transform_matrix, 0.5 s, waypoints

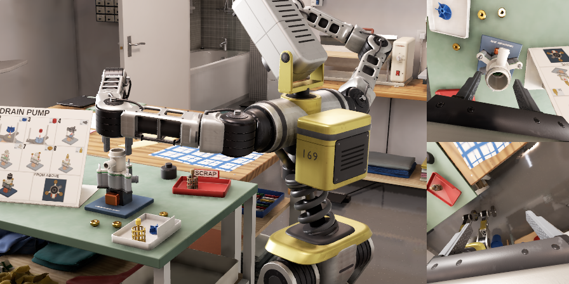R 370 -350 360, 0 0 -100, 0 -100 0, 110. L 522 237 180, 0 0 -100, 94 35 0, 66. Base. Camera -962 1222 704, 71 -65 -27, -68 -74 0
right matrix: 1.000 -0.001 -0.001 0.370 -0.001 -1.000 0.000 -0.350 -0.001 0.000 -1.000 0.360; gripper: 0.110
left matrix: -0.348 0.938 -0.002 0.522 0.938 0.348 0.000 0.237 0.001 -0.002 -1.000 0.180; gripper: 0.066
base: 0.000 0.000 0.000

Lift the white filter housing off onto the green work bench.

right matrix: 1.000 -0.001 0.000 0.370 -0.001 -1.000 0.000 -0.350 0.000 0.000 -1.000 0.360
left matrix: -0.349 0.937 -0.002 0.522 0.937 0.349 0.000 0.238 0.001 -0.002 -1.000 0.179; gripper: 0.026
